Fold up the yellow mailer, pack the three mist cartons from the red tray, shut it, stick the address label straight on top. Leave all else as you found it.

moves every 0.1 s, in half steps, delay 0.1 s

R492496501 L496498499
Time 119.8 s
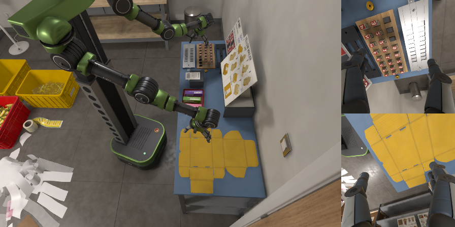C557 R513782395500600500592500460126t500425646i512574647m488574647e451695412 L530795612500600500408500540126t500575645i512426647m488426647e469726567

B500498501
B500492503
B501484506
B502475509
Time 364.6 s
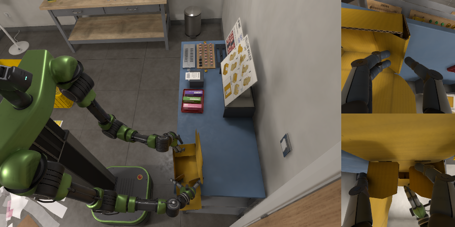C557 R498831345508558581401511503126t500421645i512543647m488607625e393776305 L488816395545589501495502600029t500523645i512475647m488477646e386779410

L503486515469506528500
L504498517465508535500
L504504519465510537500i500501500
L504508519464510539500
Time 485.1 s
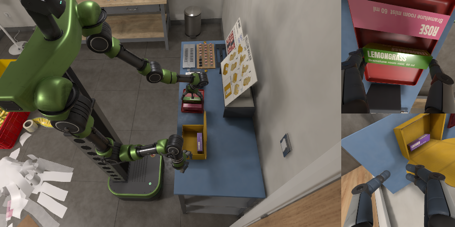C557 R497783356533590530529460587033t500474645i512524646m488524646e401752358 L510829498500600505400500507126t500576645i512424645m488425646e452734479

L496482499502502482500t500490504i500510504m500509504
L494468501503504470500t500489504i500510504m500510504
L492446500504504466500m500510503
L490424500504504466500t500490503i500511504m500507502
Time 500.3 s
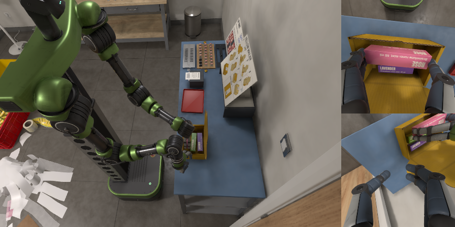C557 R497783356533590530529460587033t500474645i512524646m488524646e401752358 L498814408500600500506500600126t500574645i512427646m488426647e430743443

L498568501
L498554501
L495542503
L498524501
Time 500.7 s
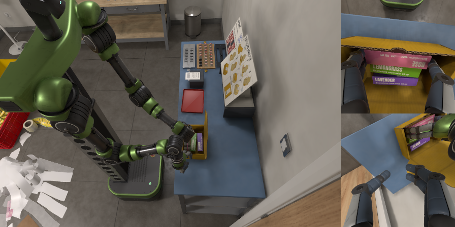C557 R497783356533590530529460587033t500474645i512524646m488524646e401752358 L498826408500600500506500600126t500574645i512427646m488426646e433741441

hold
hold
hold
Rt500496500i500505500m500505500 Lt500492503i500508503m500505502
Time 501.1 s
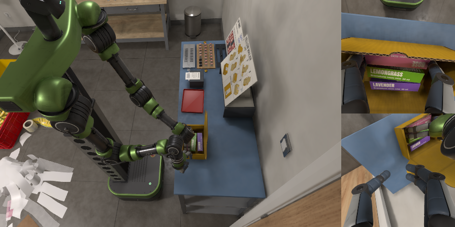C557 R497783356533590530529460587033t500474645i512524646m488524646e401752358 L498829408500600500506500600126t500574645i512427646m488426646e434740440

Rt500489500i500511500m500512500 Lt500497501i500503501m500502501
Lt500501500i500499500m500499500
Lt500502500i500498500m500498499
Rm500503500 Lt500503499i500497499m500497498
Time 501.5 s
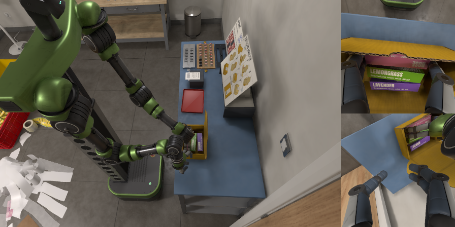C557 R497783356533590530529460587050t500466645i512533646m488533647e401752358 L498829408500600500506500600126t500575645i512425646m488424646e434740440

Lt500503499i500497499m500496498
Lt500507496i500494496m500494496
Lt500505497i500496497m500496498
hold
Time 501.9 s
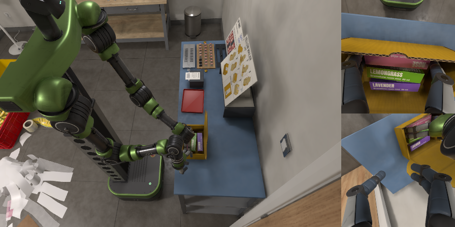C557 R497783356533590530529460587055t500464645i512535646m488535646e401752358 L498829408500600500506500600126t500580643i512421644m488420643e434740440

hold
L498494501
L498476501m500501500
L498454501
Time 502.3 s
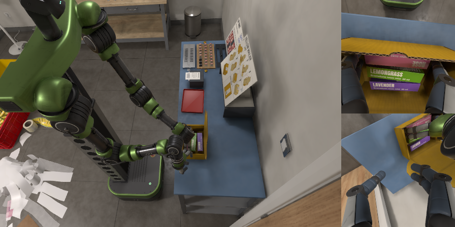C557 R497783356533590530529460587055t500463645i512535646m488535646e401752358 L498829408500600500506500600126t500583641i512419642m488418642e434740440

L500432502
L500418500
L498408501
L498406501
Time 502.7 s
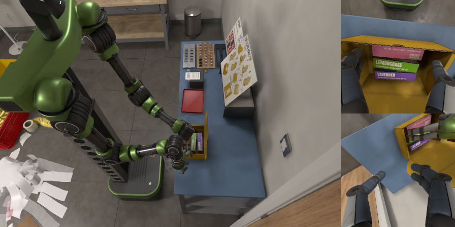C557 R497783356533590530529460587055t500463645i512535646m488535646e401752358 L498818408500600500506500600126t500583641i512419642m488419642e431742442

L498430501
hold
hold
hold
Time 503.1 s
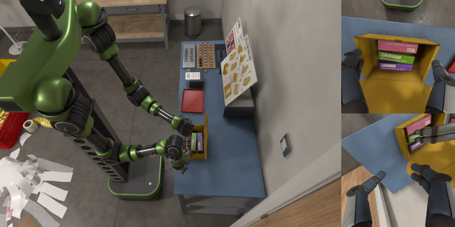C557 R497783356533590530529460587055t500463645i512535646m488535646e401752358 L498808408500600500506500600126t500583641i512419642m488419642e429743444

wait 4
R497498503 L500500502
hold
hold
hold
L502476527494498490500t500496502i500503502m500503502
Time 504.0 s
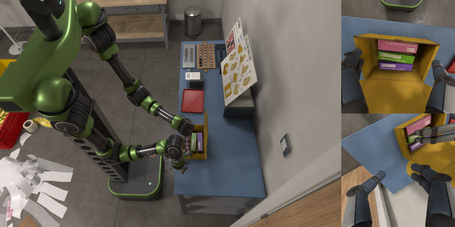C557 R497783356533590530529460587055t500463645i512535646m488535646e401752358 L498808408500600500506500600126t500583641i512419642m488419642e429743444

R500498502500498500500 L504452552488496481500t500488504i500510504m500511504
R505490505496484499500 L503434573486494474500t500489504i500511504m500511504
R514484511490468500500 L505428577489494475500t500491503i500509503m500509503
R519478517488454499500 L510430572496500481500t500488501i500511501m500511501
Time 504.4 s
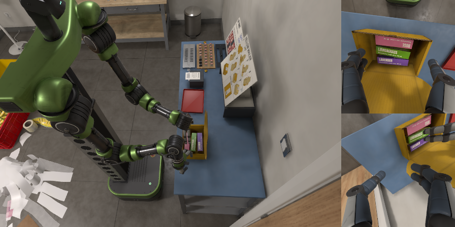C557 R497783356532590530527460588055t500463645i512535646m488535646e401752358 L499802414508600495504505600126t500574644i512426645m488427646e424747450

R523478516486450499500 L517434568502510490500t500487500i500513500m500513500
R525478516486448499500 L525440561504528501500t500488500i500512500m500512500
R525478514486448499500 L529442558502542509500t500489500i500512500m500511500
R523476516486448499500 L529444558498552510500t500488500i500513500m500512500
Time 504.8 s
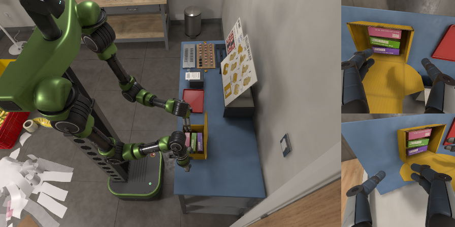C557 R501780359524592531502467594055t500463645i512535646m488535646e406751358 L502791426515599493509506599102t500560645i512441646m488441647e419749456

R523476516486448499500 L529444558495556505500t500488500i500512500m500512500
R521476517486448499500 L527446560492556500500t500488500i500512500m500512500
R523476518486450499500 L527446560490556498500t500488500i500512500m500512500
R523476516486450499500 L528444558490556498500t500496500i500503500m500503500
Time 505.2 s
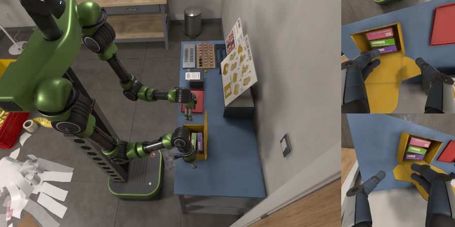C557 R505776361515594530473475593055t500463645i512535646m488535646e411750359 L507781435508599487539509592074t500546646i512455646m488455647e420749459

R525476516488450499500 L530446554490556498500t500487498i500511499m500510499
R527478517488450497500 L539458544490548498500t500499500i500501500m500501500
R532484520488454497500 L550476532492538498500t500488498i500509499m500510499
R553502527492468498500 L567500514496524499500t500502501i500500501m500501501
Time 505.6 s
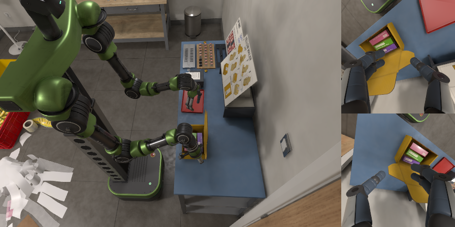C557 R509772364507596526447482583055t500463645i512535646m488535646e416749360 L513773444503598479566514574053t500535645i512465646m488464646e422749462

R571518531 L575516497
R560520526 L558518491t500505501
R534512514 L532510493i500499500m500499500
R509502504
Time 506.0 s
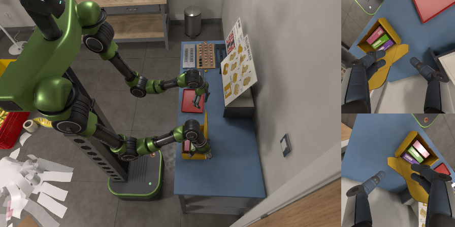C557 R519774368504597523436485575055t500463645i512535646m488535646e424747361 L524774445501597477573515567054t500536646i512465647m488465647e431746462

hold
hold
hold
hold
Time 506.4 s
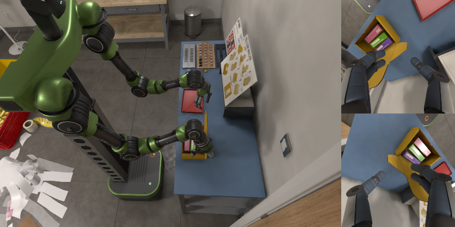C557 R520774369504597523436485575055t500463645i512535646m488535646e425746361 L525774445501597477573515567055t500536646i512465647m488465647e431746462

hold
R500502498 L500500498
hold
R499500498
